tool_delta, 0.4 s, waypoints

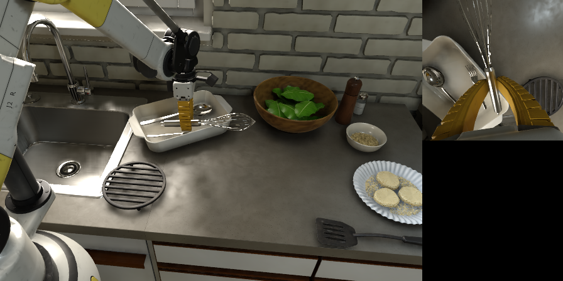R -73 602 768, 0 100 -1, -6 0 -100, 19. Camera 1620, 0 65 76, 100 0 0

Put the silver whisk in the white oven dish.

R437426506501500505495
